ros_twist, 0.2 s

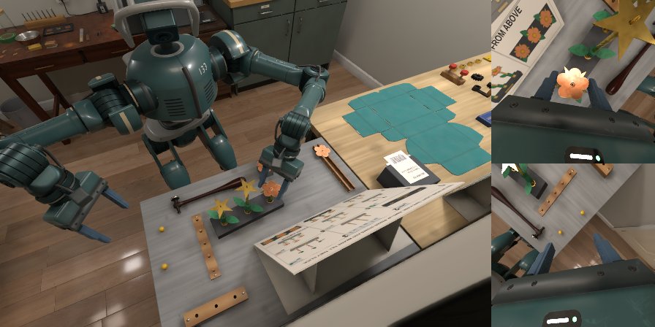R 378 -360 192, 27 23 -94, 65 -76 0, 74. L 503 19 94, 9 -41 -91, -98 -21 -1, 57. Base. Camera 749 -252 694, -49 36 -79, 62 78 -2

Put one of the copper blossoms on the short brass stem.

right_twist: {linear: {x: 0.000, y: 0.000, z: 0.000}, angular: {x: 0.00, y: 0.00, z: 0.00}}
right_gripper: {position: 0.074}
left_twist: {linear: {x: 0.003, y: 0.004, z: -0.007}, angular: {x: 0.00, y: 0.00, z: 0.00}}
left_gripper: {position: 0.048}
cmd_vel: {linear: {x: 0.000, y: 0.000}, angular: {z: 0.00}}
